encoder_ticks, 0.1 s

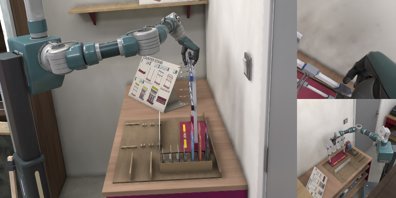R joints 98 36 -95 71 67 -86 78, 690 -233 396, -9 9 -99, 72 -68 -12, 11, tips 15 28 125, 15 65 125, 7 43 72, -10 41 64, -22 40 57. Torso joints 848. Base. Camera -526 -1498 903, 56 75 -36, 78 -62 -8
3167,2463,973,2859,2807,1067,2940,11,15,28,125,15,65,125,7,43,72,-10,41,64,-22,40,57,848,0,0,2048

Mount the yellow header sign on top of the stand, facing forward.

3179,2462,979,2858,2812,1053,2934,11,15,28,125,15,65,125,7,43,74,-10,41,66,-22,40,58,848,0,0,2048
